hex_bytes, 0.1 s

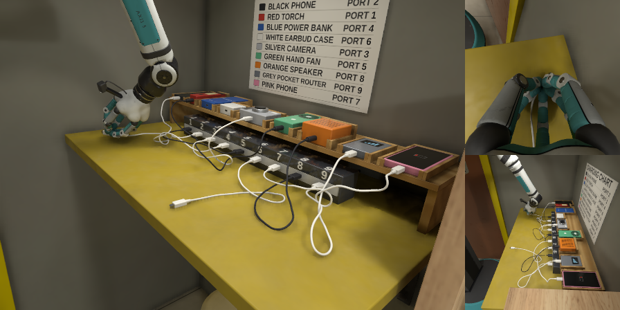R -338 267 910, -66 73 19, 41 14 90, 7, tips 0 -12 146, 10 -4 144, 6 8 145, -7 11 145, -9 -4 145. Base. Camera 300, 2 34 94, 100 -5 0

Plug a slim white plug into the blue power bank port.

7FA80A7F87B480F853FFF800800800800800800800800800800800800800800800800800800
